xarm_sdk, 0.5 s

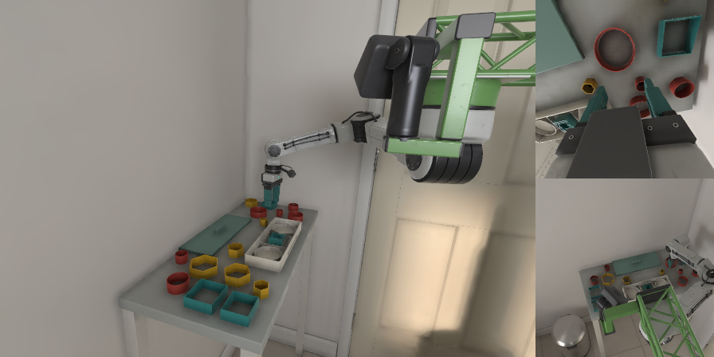R 805 -342 73, 0 0 -100, -12 -99 0, 67. Camera 509 640 434, 30 -92 -25, -95 -32 4
arm.set_servo_cartesian([805.5, -342.3, 73.1, -179.7, -0.1, -7.1])
arm.set_gripper_position(608)

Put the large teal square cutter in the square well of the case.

arm.set_servo_cartesian([846.1, -441.1, 66.4, -179.8, -0.4, -10.7])
